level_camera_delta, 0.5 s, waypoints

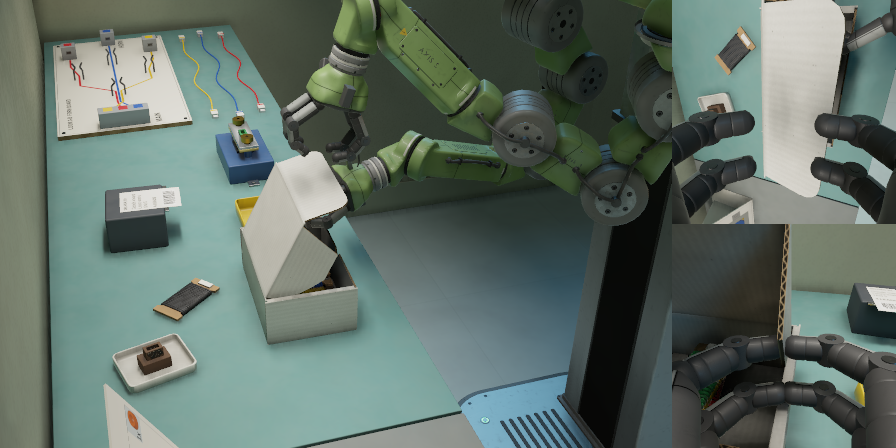R -79 780 1337, -89 23 -39, -41 -6 91, 0, tips 19 -7 130, 18 8 131, -18 6 130, -18 -6 130. L -35 620 1237, -33 94 -10, 90 34 26, 39, tips 18 27 130, 18 -27 131, -18 -28 131, -18 28 131. Base. Camera 891, 0 52 86, 100 0 0

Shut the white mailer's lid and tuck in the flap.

R500500500500500500500t499509494i499484489m500486492r500514491 L490508500501501499499m500500499r500501500 B500500500
